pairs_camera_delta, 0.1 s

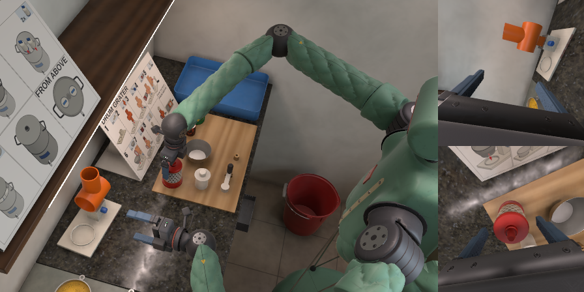R -168 70 1619, -11 65 76, 40 -67 63, 102. L -247 235 1309, -94 -22 25, 3 69 73, 110. Camera 1389, 10 -65 -76

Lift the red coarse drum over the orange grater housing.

R: position x=-1 y=+4 z=+4 rotation rx=+0.0 ry=+0.1 rz=-0.1 | L: position x=-1 y=+0 z=+0
